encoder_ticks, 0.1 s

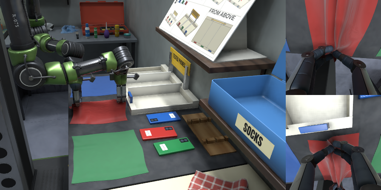R joints -12 -4 102 38 -89 105, 426 -83 60, 0 -2 -100, -1 -100 2, 0, tips 0 -7 143, 12 6 145, -12 7 145. L joints -57 -15 112 22 -65 143, 233 -83 59, 0 3 -100, -1 -100 -3, 0, tips 0 7 142, 12 -9 145, -12 -7 144. Torso joints 671. Base. Camera 274 -1083 625, 22 85 -47, 97 -23 3
1913,1998,3212,2476,1039,3238,0,0,-7,143,12,6,145,-12,7,145,1394,1875,3322,2296,1313,3680,0,0,7,142,12,-9,145,-12,-7,144,671,0,0,2048

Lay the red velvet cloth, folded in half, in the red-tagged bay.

1912,1996,3218,2474,1039,3239,0,0,8,134,12,-5,139,-12,-5,139,1393,1875,3326,2296,1309,3682,0,0,-7,135,12,4,139,-12,4,140,671,0,0,2048
